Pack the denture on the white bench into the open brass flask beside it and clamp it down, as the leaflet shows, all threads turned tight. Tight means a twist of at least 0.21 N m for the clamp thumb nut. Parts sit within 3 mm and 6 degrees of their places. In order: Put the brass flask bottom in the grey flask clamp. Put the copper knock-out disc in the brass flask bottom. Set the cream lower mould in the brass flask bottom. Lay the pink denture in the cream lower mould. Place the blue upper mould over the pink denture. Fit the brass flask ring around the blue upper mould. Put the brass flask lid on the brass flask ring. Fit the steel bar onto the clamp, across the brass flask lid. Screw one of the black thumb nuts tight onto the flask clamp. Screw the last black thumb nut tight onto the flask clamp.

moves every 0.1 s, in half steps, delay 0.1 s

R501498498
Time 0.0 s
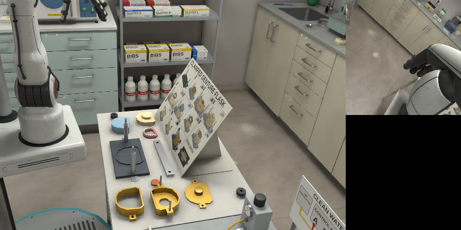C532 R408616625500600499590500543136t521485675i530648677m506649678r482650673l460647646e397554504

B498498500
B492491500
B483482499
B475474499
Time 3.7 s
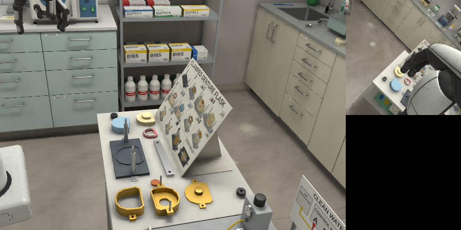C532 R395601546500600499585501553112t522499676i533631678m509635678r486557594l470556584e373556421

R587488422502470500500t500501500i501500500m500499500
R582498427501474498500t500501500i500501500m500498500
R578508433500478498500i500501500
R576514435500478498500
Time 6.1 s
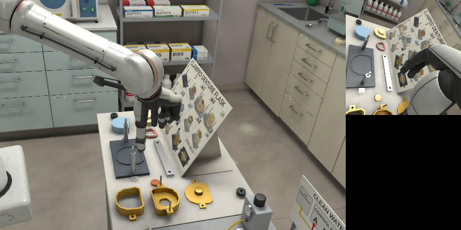C532 R497654459499600501529500596108t522502677i534631678m509631678r486557594l470556584e398558435

R547600459
R537598468
R522586480500498498500
R510562491
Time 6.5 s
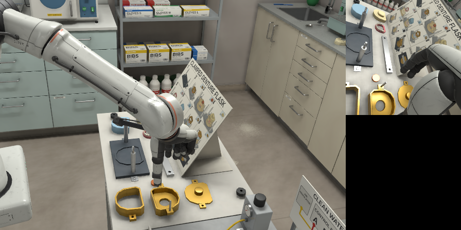C532 R507675450499600501529500596108t522502677i534631678m509631678r486557594l470556584e414564431

R502534500
hold
hold
hold
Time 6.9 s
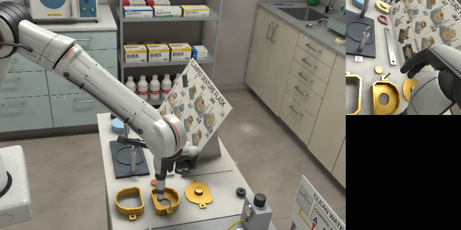C532 R508682450499600501528500596108t522502677i534631678m509631678r486557594l470556584e416566431

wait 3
R496498501
hold
R498498500
hold
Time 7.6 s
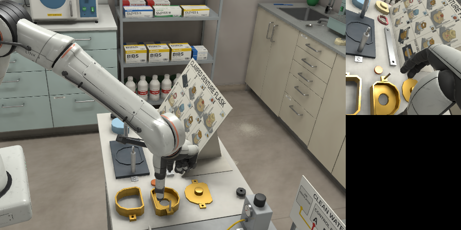C532 R508682450500600500528500596108t522502677i534631678m509631678r486557594l470556584e416565431

R498498500
R496504501
R494516501500502498500
R493532504
R491546504
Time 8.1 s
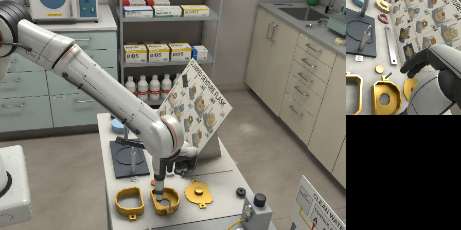C532 R507685451500600500529500596108t522502677i534631678m509631678r486557594l470556584e416566431

R492556502
R496556501
R498548500498502499500
R498536499
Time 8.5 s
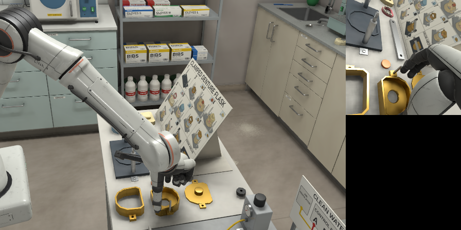C532 R506698451500600499529501596108t522502677i534631678m509631678r486557594l470556584e422569430

R498522499
hold
hold
R498496500
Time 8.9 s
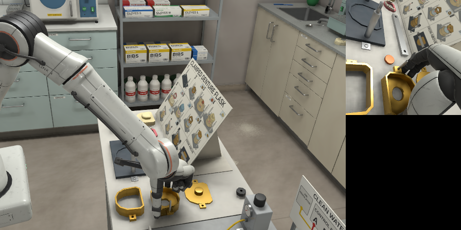C532 R506701451500600499530501595108t522502677i534631678m509631678r486557594l470556584e423570430

hold
Rt500506500i500496500m500495500
R498498500
Ri500495500m500495500
Rt499500500i500495500m500495500
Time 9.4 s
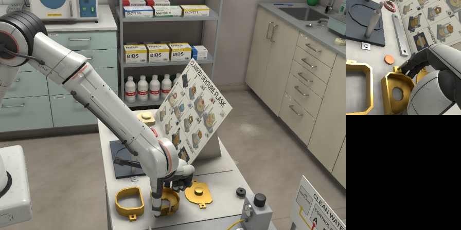C532 R506701451500600499530501595099t522505676i534626678m509626678r486557594l470556584e423570430

Rm500495500
Ri500495500m501500500
Ri500495500m500501500
Rt500507501i500498500m500497500
Rt501523500i499491500m500489499r500500497l500500497
Rt502539497i499483499m500482497r500500496l501500496
R496488501t502545495i499479499m500479496r500500496l501501496
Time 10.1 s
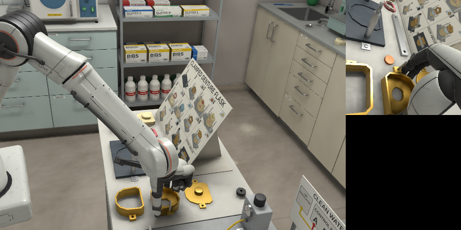C532 R506701451500600499530501595095t522507677i534622678m509623678r486557592l470556583e423570430

R494466501502502500500i498478498m499478496r500500496l501501496
R482438503502510500500r500500496
R460410504500524500500r500501496l501501497
R440406509500536500500t503544494m500478496r500501496l500501497
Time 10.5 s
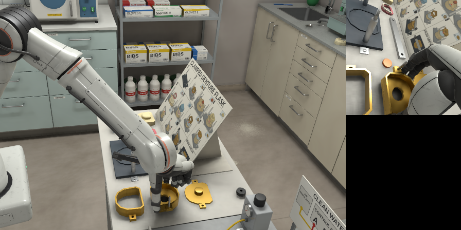C532 R504692451500600500535500594094t521507677i533622678m508623678r486557587l470557578e412563432

R433418513500542500500
R432434515500546500500r500501496l500501497
R434442517500550500500
R437448518500550500500r500501497l500501497
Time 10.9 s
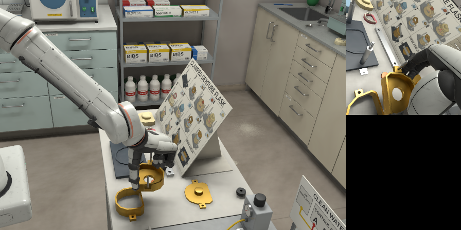C532 R490677454501600500564500577093t521508677i533622678m508623678r486558582l469558575e383555437

R449456517500544500500r499502498l500501498
R459464517500538502500
R467472515500532502500
R472476513500528500500r500502499
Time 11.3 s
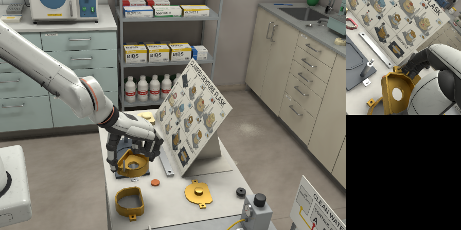C532 R479669458501600500585500552093t521508677i533622678m508623678r486560580l469559572e361555438

R476478510500526500500
R478480510500526502500
R480482511500524502500
R483482513500522500500
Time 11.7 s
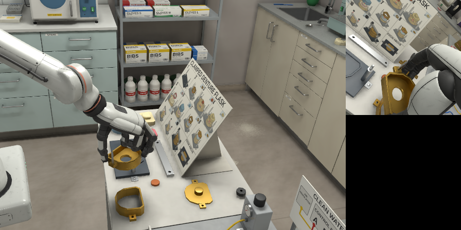C532 R474665460500600500594500534093t521508677i533622678m508623678r486561579l469559572e350557436

R484484510500520500500
R486484510500520500500
R485486512500522502500
R485486512500522502500
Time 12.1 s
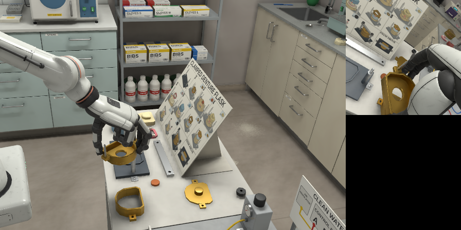C532 R470663462501600499598500518093t521508677i533622678m508623678r486561579l469559572e344559431

R485486512500524500500
R483486515500526500500
R484484517500528500500
R484484519500532502500
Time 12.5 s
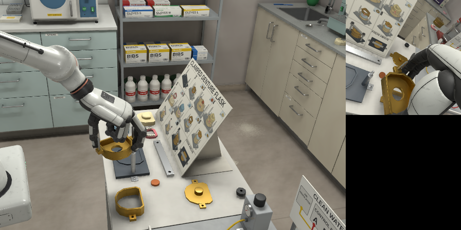C532 R466661465500600499600500499093t521508677i533622678m508623678r486561579l469559572e343560426

R481484523500540502500
R480484528500546502500
R480484534500556500500
R482486542500566502500
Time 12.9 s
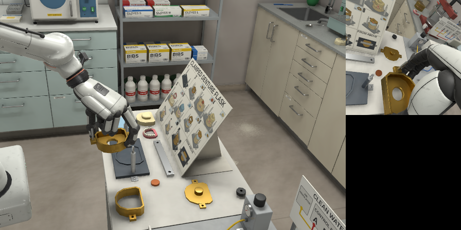C532 R462657470501600500594499467093t521508677i533622678m508623678r486561579l469559572e351559421

R486494551501576504500
R492500558501582504500
R499508560499582504500
R507516558500576506500
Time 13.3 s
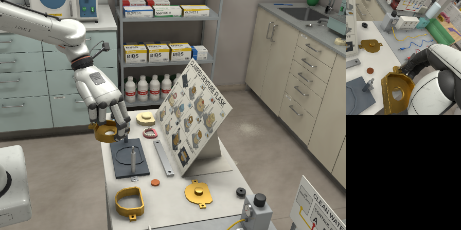C532 R460656482502600500560499420093t521508677i533622678m508623678r486561579l469559572e373554437

R514526554501570506500
R520536555503570503500
R527552555503568503500
R532570554503562503500
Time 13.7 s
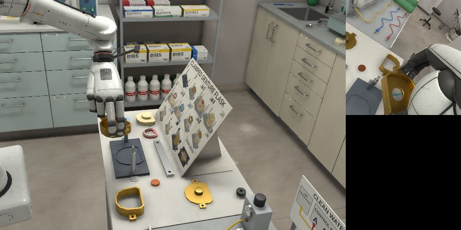C532 R464663494501600499510499401093t521508677i533622678m508623678r486561579l469559572e393559459

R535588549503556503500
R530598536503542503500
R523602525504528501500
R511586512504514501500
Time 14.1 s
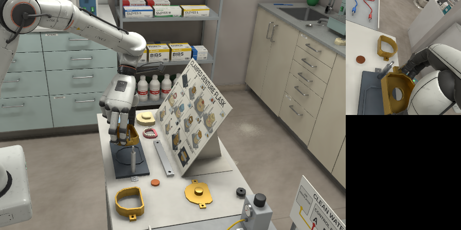C532 R471683504500600498473498404093t521508677i533622678m508623678r486561579l469559572e411572475

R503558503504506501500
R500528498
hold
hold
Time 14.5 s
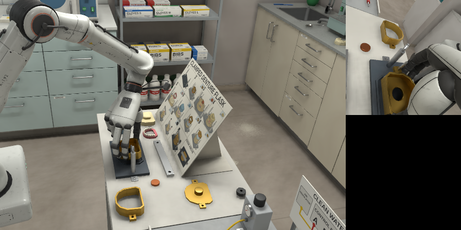C532 R472694506500600500468500405091t521509677i534621678m508620677r486561579l469559572e414575477

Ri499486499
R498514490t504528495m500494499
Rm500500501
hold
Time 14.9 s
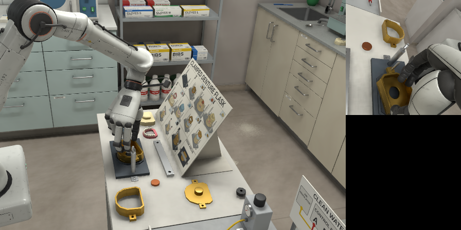C532 R473692507501600502469503405053t519527676i532601677m508602674r486561579l469559572e413574477

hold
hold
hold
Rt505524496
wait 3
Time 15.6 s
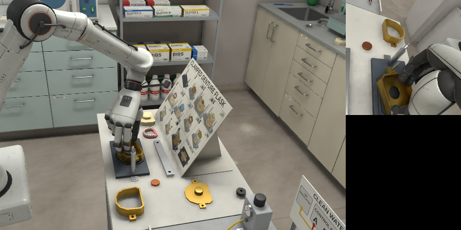C532 R473692507501600503469503405053t519527676i532601677m508602675r486561579l469559572e413574477

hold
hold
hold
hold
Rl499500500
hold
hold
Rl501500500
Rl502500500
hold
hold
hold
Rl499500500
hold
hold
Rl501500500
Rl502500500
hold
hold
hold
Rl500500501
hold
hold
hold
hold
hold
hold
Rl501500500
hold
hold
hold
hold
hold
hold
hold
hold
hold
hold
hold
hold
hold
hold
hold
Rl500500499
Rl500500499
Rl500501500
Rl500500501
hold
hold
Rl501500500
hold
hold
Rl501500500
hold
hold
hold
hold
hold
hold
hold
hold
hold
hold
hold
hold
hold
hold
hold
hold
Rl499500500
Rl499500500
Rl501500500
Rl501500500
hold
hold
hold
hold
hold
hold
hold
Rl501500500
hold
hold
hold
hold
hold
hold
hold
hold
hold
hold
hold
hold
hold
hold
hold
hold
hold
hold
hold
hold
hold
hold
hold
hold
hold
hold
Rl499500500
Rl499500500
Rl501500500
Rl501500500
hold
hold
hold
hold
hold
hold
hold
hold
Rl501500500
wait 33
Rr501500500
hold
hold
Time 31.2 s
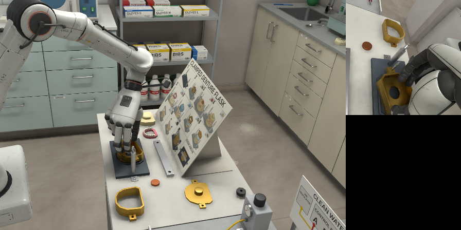C532 R473692507501600503469503405053t519527676i532601677m508602675r486561579l468559572e413574477

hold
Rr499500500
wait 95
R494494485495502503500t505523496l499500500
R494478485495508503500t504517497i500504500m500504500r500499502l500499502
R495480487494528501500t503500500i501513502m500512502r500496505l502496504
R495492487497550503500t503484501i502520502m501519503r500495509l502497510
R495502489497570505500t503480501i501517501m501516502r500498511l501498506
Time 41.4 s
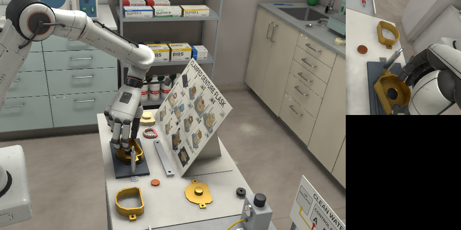C532 R472689506501600501456502410062t519526676i533610678m508610677r486559583l469556575e415575476

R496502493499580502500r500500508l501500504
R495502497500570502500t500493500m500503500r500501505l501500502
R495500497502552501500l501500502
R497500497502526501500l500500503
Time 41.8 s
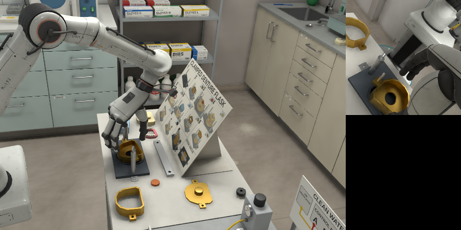C532 R471689505500600500417500445092t521509677i533623678m509623678r486557593l470556582e422578473

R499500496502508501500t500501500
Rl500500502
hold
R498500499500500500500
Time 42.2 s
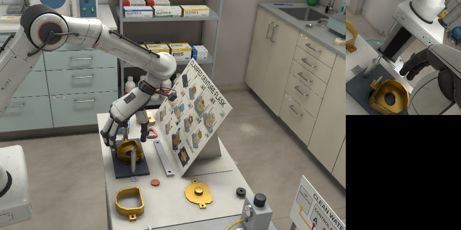C532 R471689505500600500413500451092t521510677i533623678m509623678r486558594l470556584e422578472

hold
R500504498501500498500
R499512496505502495500
R499522494507504494500
R499526494507502494500
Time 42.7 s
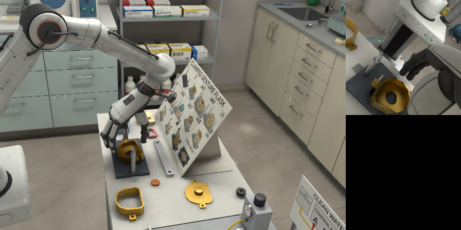C532 R471692505503600503412504453092t521510677i533623678m509623678r486558594l470556584e422577472

R499526496507502494500
R499520496
R499512496
hold
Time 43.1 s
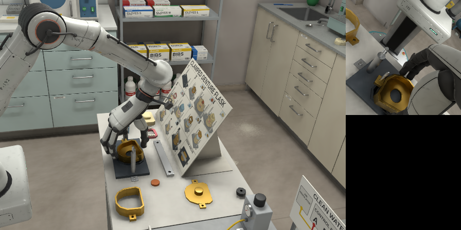C532 R472697505505600506412507454092t521510677i533623678m509623678r486558594l470556584e422577471

hold
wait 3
R499500496
hold
hold
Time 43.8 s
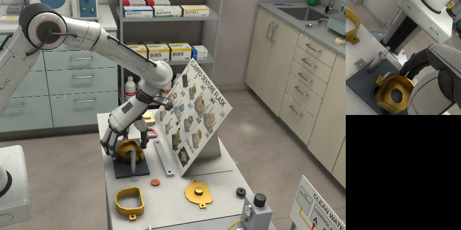C532 R472697504505600506412507454092t521510677i533623678m509623678r486558594l470556584e422577471

hold
Rt500503500i500496500m500495500
hold
Rt500503500i500496500m500495500
Rt500503500i500495500m500495500
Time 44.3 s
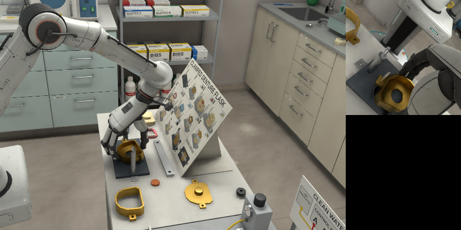C532 R472697504505600506412507454085t521512677i533619678m509618678r486558594l470556584e422577471

Rt500503500m500495500
Rt500503500i500495500m500500499
Rt500503500i500501500m500501500
Rt501513499i500494500m500492499r500500498l501500499
Rt502528496i499485498m499484497r500500496l501500496
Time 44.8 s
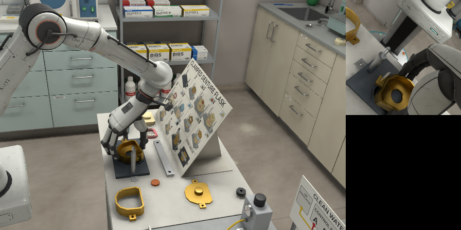C532 R472697504505600506412507454080t521516677i533617678m509617678r486558593l470556584e422577471

Rt503540492i498478497m499478495
R500494498499504502500r500500496l501501496
R500486500499512504500t503541492i499477497m500476495r499500496l501501496
R500482500496522507500r499500496
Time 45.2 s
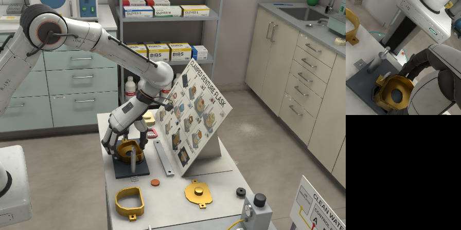C532 R472697505504600505410505457076t522517677i533615678m509615678r486557588l470557579e423578471

R498484500494530508500r500501496l500501497
R498486500494528508500r500501496l500501497
hold
Rt502543492r500501496l500501497
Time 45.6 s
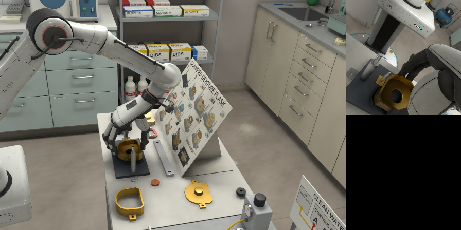C532 R471694505499600500404499473076t522517677i534614678m510614678r486558583l470558575e426580471

R498496499
hold
R498498499502500500500t503543491m499478495r499502498l500501499
R498506499504502499500
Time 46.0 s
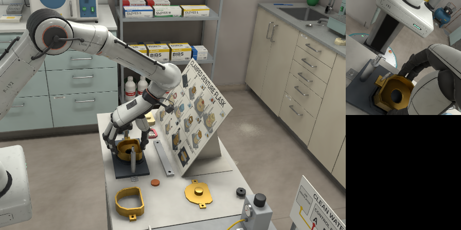C532 R471695505499600501404499473076t521517677i534614678m510614678r486559580l469559573e426580471

R497510497504502499500
R497510497
R498506499
R500500498
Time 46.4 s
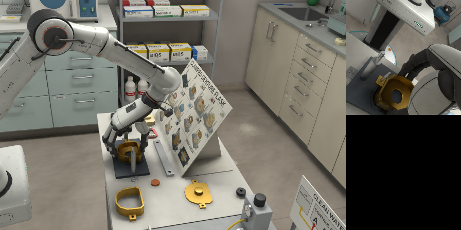C532 R471698505499600502403500474076t522517677i534614678m510615678r486560579l469560572e427580471

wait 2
R500500498t501522498i499489499m499488498
Rt500499500i500499500m500499500
Ri500501500m500501500
Rt500499500i500502500m500502500
Rt500499500i500502500m500502500
